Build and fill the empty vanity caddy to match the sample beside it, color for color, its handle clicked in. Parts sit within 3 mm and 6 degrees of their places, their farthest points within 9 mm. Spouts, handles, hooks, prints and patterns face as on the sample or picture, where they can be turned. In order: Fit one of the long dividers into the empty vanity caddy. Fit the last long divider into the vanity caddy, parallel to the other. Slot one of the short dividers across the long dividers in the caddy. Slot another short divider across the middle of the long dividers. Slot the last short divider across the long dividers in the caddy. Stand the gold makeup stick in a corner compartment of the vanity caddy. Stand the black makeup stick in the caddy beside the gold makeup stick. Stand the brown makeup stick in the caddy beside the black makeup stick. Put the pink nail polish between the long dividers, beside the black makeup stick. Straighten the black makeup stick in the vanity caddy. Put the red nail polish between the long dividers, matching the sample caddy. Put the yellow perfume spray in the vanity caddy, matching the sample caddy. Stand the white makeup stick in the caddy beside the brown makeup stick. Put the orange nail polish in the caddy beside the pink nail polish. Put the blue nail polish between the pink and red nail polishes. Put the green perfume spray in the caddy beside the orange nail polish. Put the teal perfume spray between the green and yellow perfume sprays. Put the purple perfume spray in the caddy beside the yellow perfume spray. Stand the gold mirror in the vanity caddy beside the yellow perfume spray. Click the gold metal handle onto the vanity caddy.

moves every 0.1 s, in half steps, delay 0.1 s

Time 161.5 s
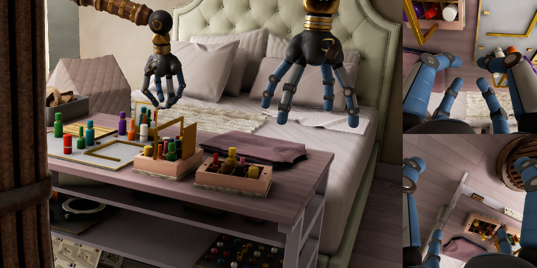C515 R566554524500600500422500563195t500390679i609500679m500609679r391500679e536477424 L468588688508598521409516461045t500533679i533500679m501468679r467500679e362484676

L428530569506502497500e445498496
L434538564507502499500e455506492
L449548548506502497500e476514490
L468556533504502499500
L482558513
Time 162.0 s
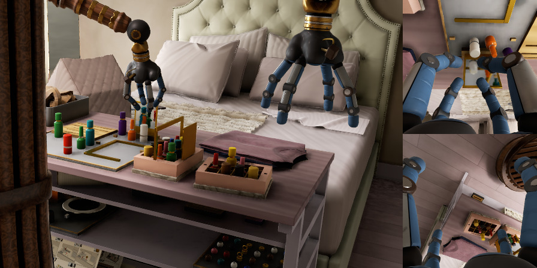C515 R566554524500600500422500563195t500390679i609500679m500609679r391500679e536477424 L452599705510596525409519464045t500533679i533500679m501468679r467500679e351486674

L493552501
L499538499
L500524497
hold
L497502497
